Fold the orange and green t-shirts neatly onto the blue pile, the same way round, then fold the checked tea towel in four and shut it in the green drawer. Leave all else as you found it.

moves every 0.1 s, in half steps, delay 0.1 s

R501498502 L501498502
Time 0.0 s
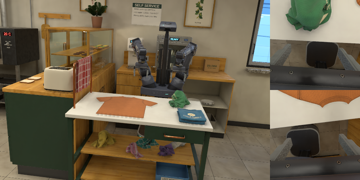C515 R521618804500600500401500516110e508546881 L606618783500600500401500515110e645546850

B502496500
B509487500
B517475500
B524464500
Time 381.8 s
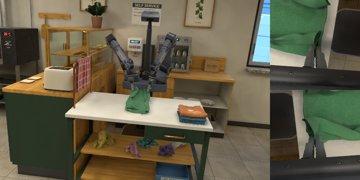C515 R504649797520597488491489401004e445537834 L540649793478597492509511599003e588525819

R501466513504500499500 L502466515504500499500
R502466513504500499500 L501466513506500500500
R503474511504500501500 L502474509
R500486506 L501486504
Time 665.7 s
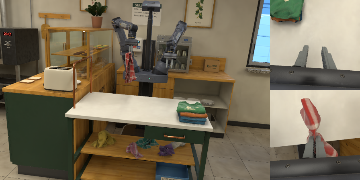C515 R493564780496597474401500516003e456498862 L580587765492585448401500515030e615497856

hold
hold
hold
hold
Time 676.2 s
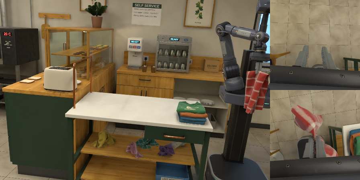C515 R699564616495597474402500518003e664498699 L785587598490585448402500518030e822497688

B574501500
B575501499
B577501499
B576501499
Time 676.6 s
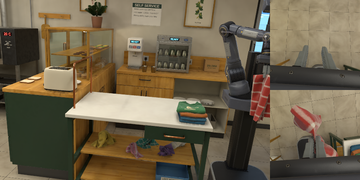C515 R694564583495597474402500519003e659498666 L780587565490585448402500518030e817497655

B574501500
B574501500
B573501499
B574501499
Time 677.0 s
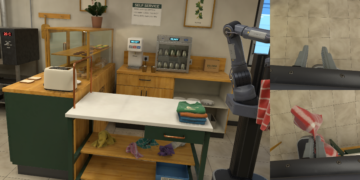C515 R689564555495597474402500519003e655498642 L775587537490585448402500518030e814497631

B571501499
B572501499
B568501499
B568501500
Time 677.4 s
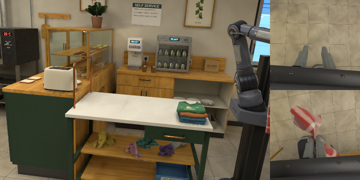C515 R684564524495597475402500519003e650498611 L770587505490585448402500519030e809497599

B566501500
B564501499
B560501499
B560501500
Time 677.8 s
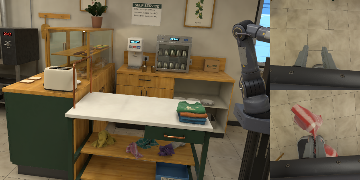C515 R680564495495597475402500519003e646498582 L765587477490585448402500519030e804497570

B557501500
B555501499
B551501499
B548501500
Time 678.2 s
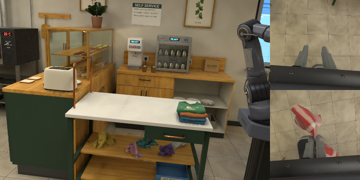C515 R676564471495597475402500519003e642498557 L761587452490585448402500519030e800497545

B546501500
B543500500
B540500499
B536501499
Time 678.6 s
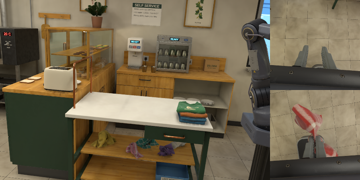C515 R673564452495597475402500519003e639498537 L758587433490585448402500519030e797497525

B533501500
B530500500
B525500500
B522501500
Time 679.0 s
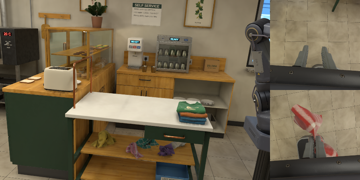C515 R670564438495597475402500519003e636498523 L756587419490585448402500519030e795497510

B518501500
B515500500
B511500500
B507500500
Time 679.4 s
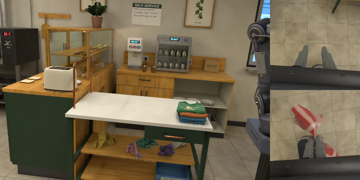C515 R669564431495597475402500519003e635498515 L755587412490585448402500519030e793497502

hold
B502500497
B504500492
B507500486
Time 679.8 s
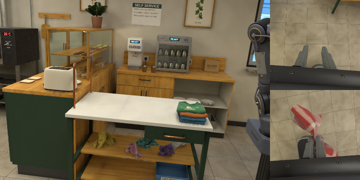C515 R668564430495597474402500520003e635498513 L754587410490585448402500520030e793497500

B511500479
B514500472
B518499466
B521499460
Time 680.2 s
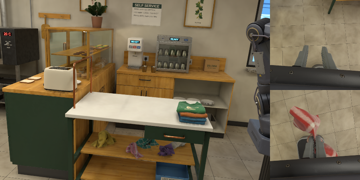C515 R661564428493597475404500527003e633498513 L745587403486585449404500526030e791497491

B524499454
B526499449
B529498443
B531498438
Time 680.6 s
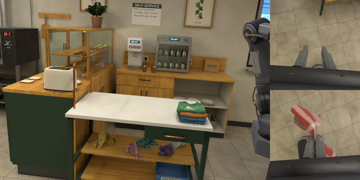C515 R645564427489597476409500541003e630498515 L724587390479585452408500540030e783497471

B534498434
B536498430
B537498427
B540497422
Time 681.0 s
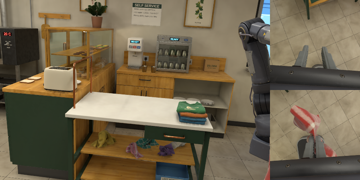C515 R622564429485597479419500558003e626498519 L692587377469585457419500558030e767497445

B541497421
B542497418
B542497417
B543496416
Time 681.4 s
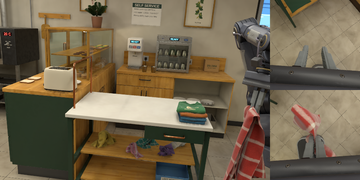C515 R597564438480597483435500576003e622498524 L652587370460585466435500576030e742497419

B544496414
B542497418
B543497416
B541497419
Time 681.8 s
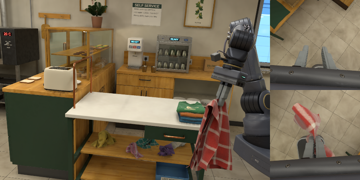C515 R573564453477597489457500590003e620498530 L609587373453585477457500590030e708497398

B542497419
B540497422
B538497426
L503498503499500502500 B536498429
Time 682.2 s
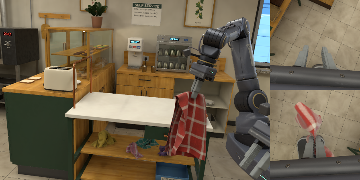C515 R553564476474597496483500599003e619498538 L566587389448585491483500598030e664497385

B534498434
B532498437
B530498441
B527499447
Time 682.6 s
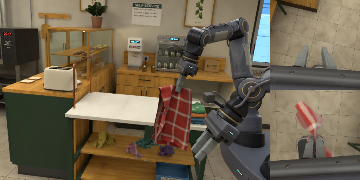C515 R544564493474597500500500600003e619498542 L542587405447585500500500600030e641497384

B524499453
B522499458
B518499465
B515500471
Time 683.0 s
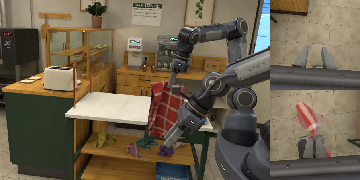C515 R539564507474597504514500599003e620498546 L525587421447585507514500599030e618497387

B511500478
B508500484
B505500490
hold
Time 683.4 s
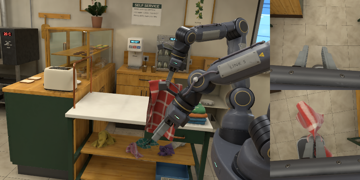C515 R537564514475597505520500598003e621498547 L518587429448585511520500598030e608497389

hold
L502498499
hold
hold
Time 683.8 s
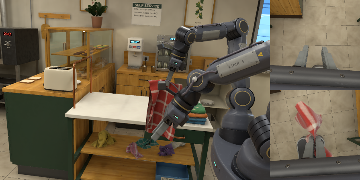C515 R537564514475597505521500598003e621498548 L518587429448585511520500598030e607497389

hold
hold
hold
hold
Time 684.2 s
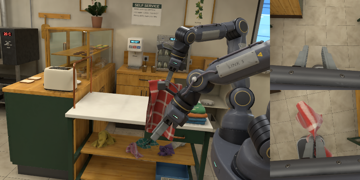C515 R537564514475597505521500598003e621498548 L517587429448585511520500598030e606497389

hold
hold
hold
hold
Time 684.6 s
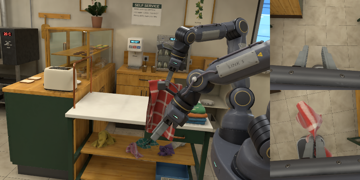C515 R537564514475597505521500598003e621498548 L517587429448585511520500598030e606497389

hold
hold
hold
hold
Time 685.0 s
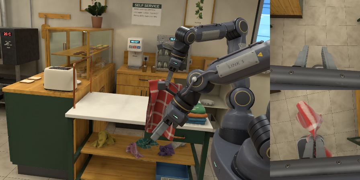C515 R537564514475597505521500598003e621498548 L517587429448585511520500598030e607497389

hold
hold
hold
hold
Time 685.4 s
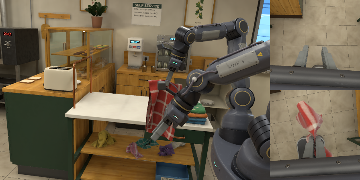C515 R537564514475597505521500598003e621498548 L517587429448585511520500598030e607497389

hold
hold
hold
hold
B501501497
